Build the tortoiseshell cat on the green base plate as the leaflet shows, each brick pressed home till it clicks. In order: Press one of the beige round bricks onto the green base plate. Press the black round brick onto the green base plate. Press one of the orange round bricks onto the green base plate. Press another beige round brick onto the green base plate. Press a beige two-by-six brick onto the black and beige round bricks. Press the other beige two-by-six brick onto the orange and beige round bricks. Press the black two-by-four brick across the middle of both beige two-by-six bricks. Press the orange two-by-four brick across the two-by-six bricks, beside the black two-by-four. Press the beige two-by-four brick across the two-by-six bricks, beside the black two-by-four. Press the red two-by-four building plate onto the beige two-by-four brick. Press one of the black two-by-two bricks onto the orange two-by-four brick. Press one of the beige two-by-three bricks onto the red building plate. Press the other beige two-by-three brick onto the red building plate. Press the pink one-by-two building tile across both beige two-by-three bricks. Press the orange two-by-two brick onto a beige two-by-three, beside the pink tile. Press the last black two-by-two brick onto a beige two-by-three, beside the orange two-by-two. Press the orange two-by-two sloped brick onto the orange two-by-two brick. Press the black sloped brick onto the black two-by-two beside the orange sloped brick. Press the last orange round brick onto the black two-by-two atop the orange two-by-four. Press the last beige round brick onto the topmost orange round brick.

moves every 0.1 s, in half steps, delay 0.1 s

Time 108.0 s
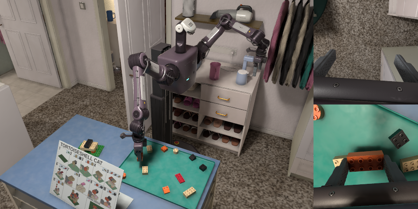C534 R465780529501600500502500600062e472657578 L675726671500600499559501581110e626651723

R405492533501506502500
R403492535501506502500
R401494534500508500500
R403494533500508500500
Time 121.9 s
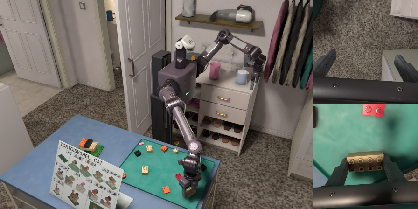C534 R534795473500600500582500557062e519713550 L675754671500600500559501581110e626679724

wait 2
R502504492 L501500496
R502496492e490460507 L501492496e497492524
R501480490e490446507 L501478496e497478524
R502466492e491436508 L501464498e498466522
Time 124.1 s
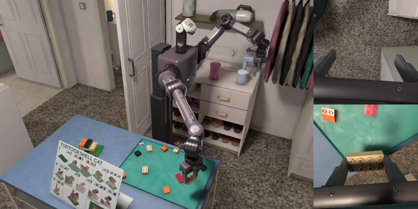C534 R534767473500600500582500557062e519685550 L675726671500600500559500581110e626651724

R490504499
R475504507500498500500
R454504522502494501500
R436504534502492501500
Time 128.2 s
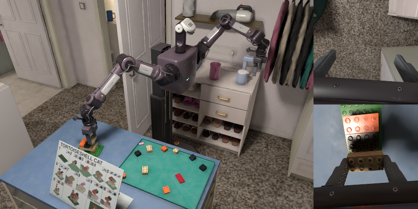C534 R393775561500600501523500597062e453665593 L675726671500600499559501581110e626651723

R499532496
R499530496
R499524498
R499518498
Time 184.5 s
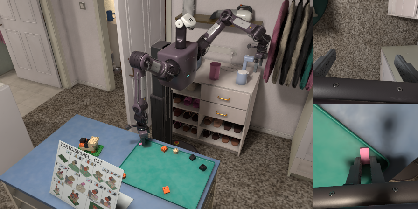C534 R470796572500600500472500596015e474653573 L675718671500600500559501581110e626644723

R501502498
R501490498500498500500
R497476497
R485468494500492500500
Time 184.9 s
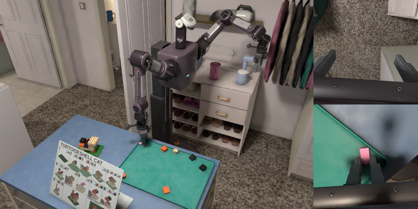C534 R470793572500600500472500596015e476650575 L675718671500600500559500581110e626644723

R469464491500486500500
R449464490500478500500
R431468487500472500500
R423472484502468501500
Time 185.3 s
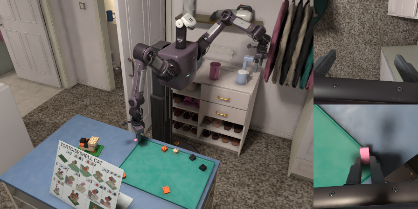C534 R459784570500600500457500590015e479644578 L675719671500600499559501581110e626644723

R421476486502466501500
R423480486500464500500
R425482487500464500500
R425482487500466500500
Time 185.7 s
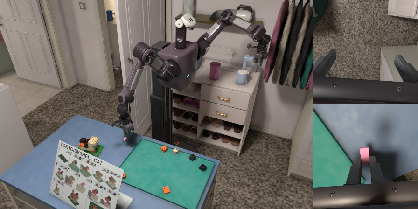C534 R444779568500600500437500577015e479644578 L675718671500600500559500581110e626644723

R427482487500466500500
R427482487500466500500
R425482487499466502500
R423482486501464502500
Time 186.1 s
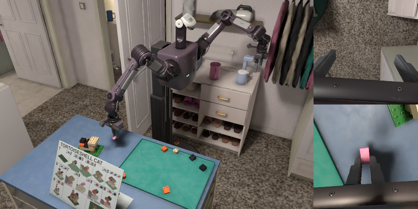C534 R425774566500600500417500555015e476648576 L675718671500600499559501581110e626644723

R421480486502464501500
R419482485500468500500
R421488486500472500500
R433496487500476500500
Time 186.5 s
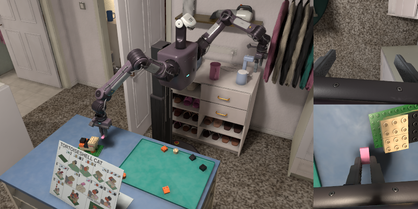C534 R407769563500600500405500532015e469654576 L675718671500600499559501581110e626644723

R447504489500482500500
R465512492499490502500
R483516495
R493512496
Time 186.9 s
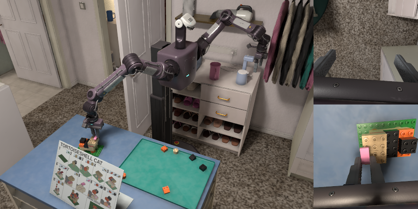C534 R399770562500600500403500524015e464659576 L675718671500600499559501581110e627644723

R499504496502500501500
hold
hold
R499510498
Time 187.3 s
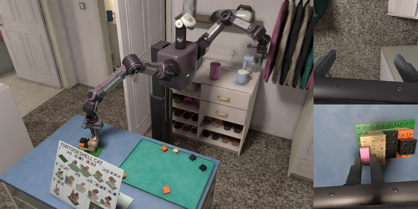C534 R399771562499600500403499524015e464660576 L675719671500600500559500581110e627644723

R498516499499502498500
R499518498
R501514498
R501510498
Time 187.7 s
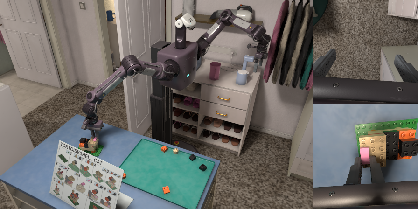C534 R398773562501600500403501524015e462661576 L675718671500600499559501581110e626644723

R501508496
hold
hold
hold
R499506496502500499510
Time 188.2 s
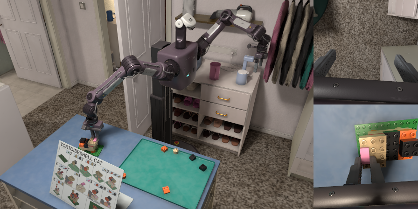C534 R398774563500600500403500525015e462662576 L675719671500600499559501581110e627644723

R499506496502500499506
R501506496500500500500
hold
R499500496
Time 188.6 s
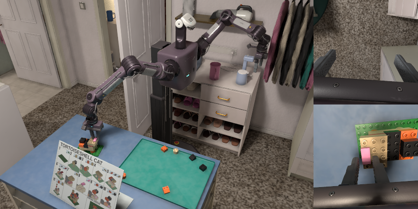C534 R398774563500600500403500525021e462662576 L675718671500600500559501581110e626644723

R500492494500498500500
R498488487
R497492482500498500500
R496498484
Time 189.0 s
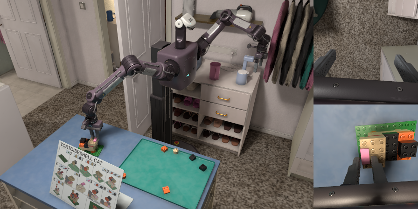C534 R398772561500600500403500524021e462661576 L675718671500600499559500581110e626644723

R498504491
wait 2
R499502496
R499502496500500500479
hold
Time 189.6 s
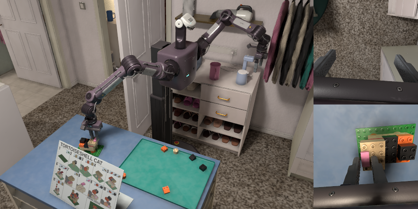C534 R398771560500600500403501523021e462661576 L675718671500600499559501581110e626644723

hold
hold
hold
hold
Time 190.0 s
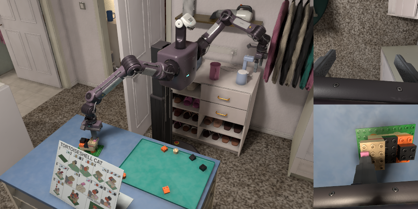C534 R398771560500600499403501523000e462661576 L675718671500600499559501581110e626644723

hold
R501506496502500501500
R501508496
R501510496
R499510498
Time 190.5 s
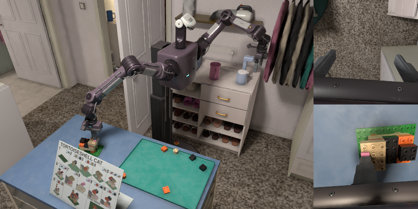C534 R398772560500600500403500523000e462662576 L675718671500600499559501581110e626644723

R499512498
R501514498
R501516498
R501516498
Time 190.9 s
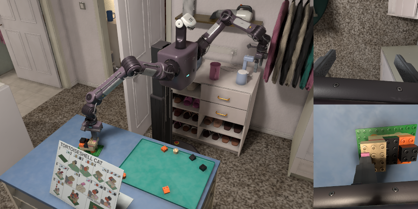C534 R398773560500600500403500523000e461663576 L675719671500600499559501581110e626644723

R501516498
R501518498
hold
R501514498
